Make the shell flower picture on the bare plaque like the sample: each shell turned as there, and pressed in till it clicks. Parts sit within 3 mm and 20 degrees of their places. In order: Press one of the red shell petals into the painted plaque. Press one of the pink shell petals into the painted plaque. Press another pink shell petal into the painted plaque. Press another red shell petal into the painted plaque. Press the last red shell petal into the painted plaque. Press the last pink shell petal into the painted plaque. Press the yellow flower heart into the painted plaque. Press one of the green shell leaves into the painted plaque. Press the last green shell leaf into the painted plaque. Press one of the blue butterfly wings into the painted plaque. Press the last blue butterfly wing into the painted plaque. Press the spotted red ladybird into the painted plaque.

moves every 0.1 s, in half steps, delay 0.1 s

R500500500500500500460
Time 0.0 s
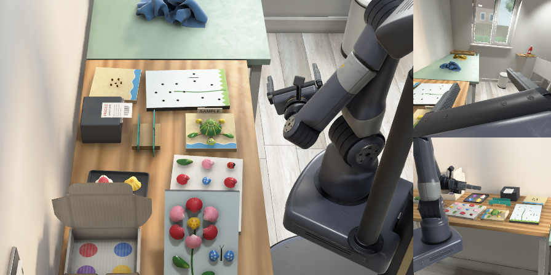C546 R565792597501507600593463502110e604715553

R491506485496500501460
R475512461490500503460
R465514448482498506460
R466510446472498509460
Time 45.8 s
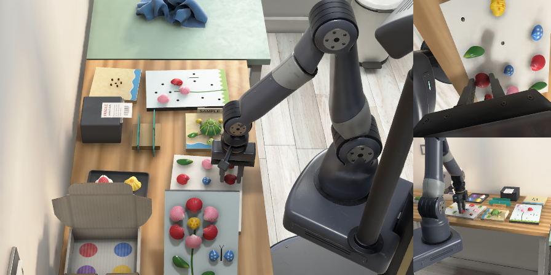C546 R526847550500600500400500506033e573720552

R486432534503484513500
R477448548505476516500
R475464552508470517500
R477476548509468515500
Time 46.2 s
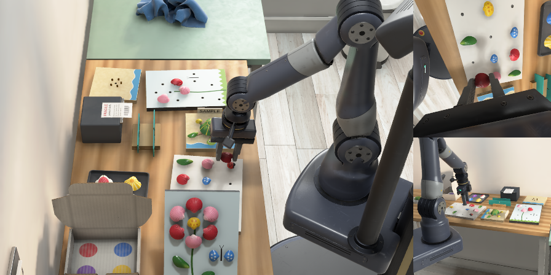C546 R522834558489599501401489492033e587716554

R480484543510468513500
R480488540511468511500
R480490540513468510500
R480492540513468510500
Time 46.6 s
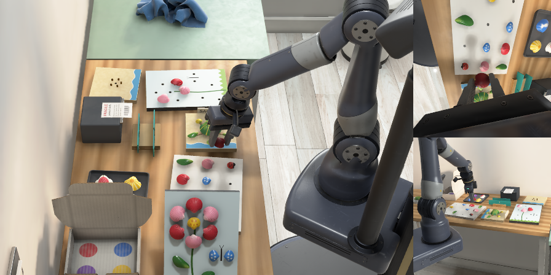C546 R517830567478598504408481466033e590716555

R480494540513468507500
R482496542514468505500
R482496542514466502500
R483498543514466499500
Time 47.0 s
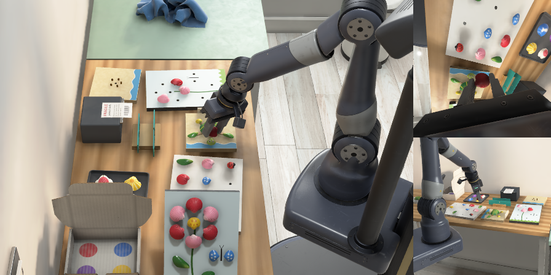C546 R512829576472596507420481443033e589716556

R483498543515468496500
R483498543515468496500
R483498543515466496500
R483500543515466496500
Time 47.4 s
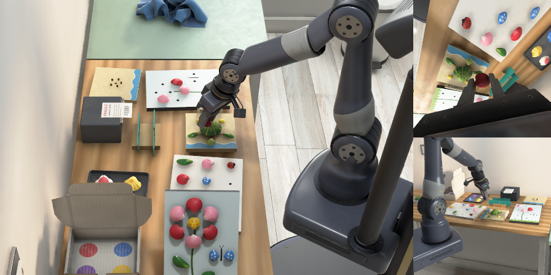C546 R508829585471595510437489423033e585717559

R482500542514466495500
R483500543514468495500
R484500542514468495500
R483498541513466497500
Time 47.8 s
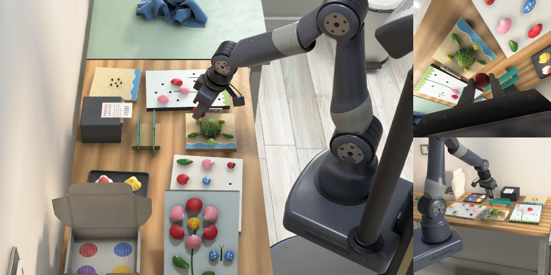C546 R503829595471595512459499409033e580718562

R482498542513466497500
R483500543514468495500
R483502543512468493500
R484502542512466493500
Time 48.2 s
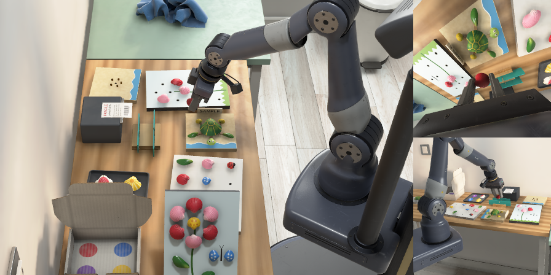C546 R499829604471595514484510402033e575720566

R483502541511466491500
R485504539509468488500
R486506538506470485500
R489506539504468482500
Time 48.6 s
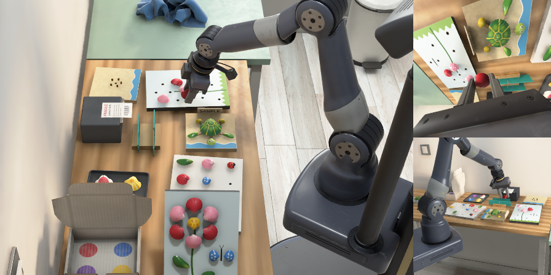C546 R495830612474596514510517402033e570723571

R488508537501468482500
R488512537499468483500
R488516537498470484500
R488520540497470482500
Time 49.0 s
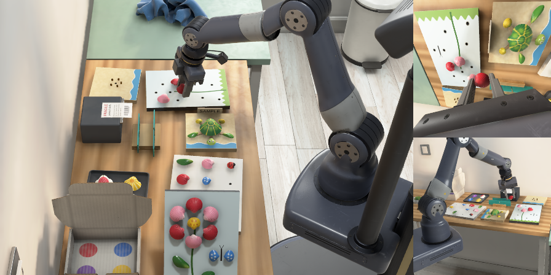C546 R491833620484598509536514408033e562728578

R486530541493474480500
R486540541490478480500
R492546532492484486500
R496542518495492491500
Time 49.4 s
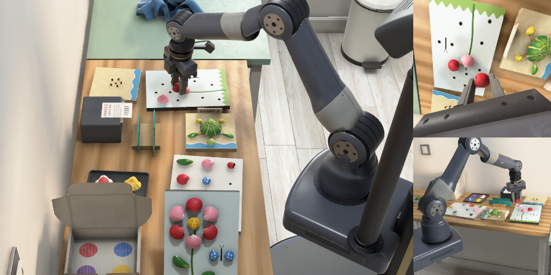C546 R488840629497600501554503416033e552738587

R499524508
R501506502500498500500
hold
R502498499
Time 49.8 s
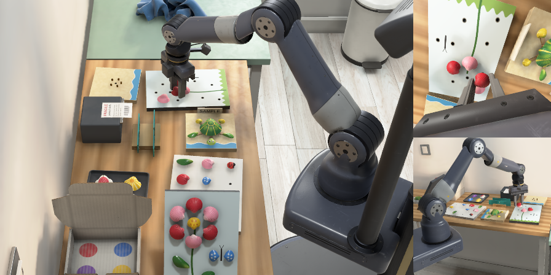C546 R487845631500600500557500418033e548743591

R500502500
R503512500
R504520499
R504522499
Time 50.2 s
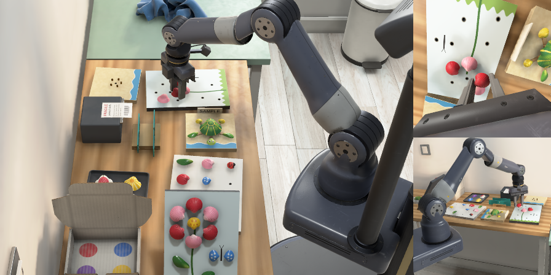C546 R488847631500600500557500418033e548744591

R502518499
R502516499
R502514499
R503508500
